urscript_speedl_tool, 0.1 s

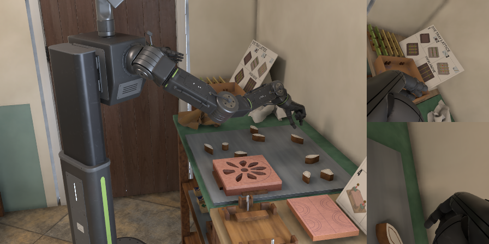R 462 720 1713, 28 91 -30, 76 -2 65, 19, tips 13 17 105, 13 61 105, 5 36 62, -8 34 56, -18 33 50. L -40 488 2070, 90 15 -40, -33 -33 -88, 81, tips 13 10 103, 18 -89 104, 3 -89 105, -11 -90 102, -24 -88 86. Base. Camera 811, -1 38 93, 100 3 0

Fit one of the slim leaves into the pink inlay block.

speedl(in_tool([0.003, 0.005, 0.002, 0.00, 0.00, 0.00]), a=5) # right
rq_move(195) # right
set_thumb([0.000, 0.000, 0.000]) # right
set_index([0.000, 0.000, 0.000]) # right
set_middle([0.000, 0.000, 0.000]) # right
set_ring([0.000, 0.000, 0.000]) # right
set_little([0.000, 0.000, 0.000]) # right
speedl(in_tool([0.000, 0.000, 0.000, 0.00, 0.00, 0.00]), a=5) # left
rq_move(0) # left
set_thumb([0.000, 0.000, 0.000]) # left
set_index([0.000, 0.000, 0.000]) # left
set_middle([0.000, 0.000, 0.000]) # left
set_ring([0.000, 0.000, 0.000]) # left
set_little([0.000, 0.000, 0.000]) # left
set_base([0.000, 0.000, 0.00])
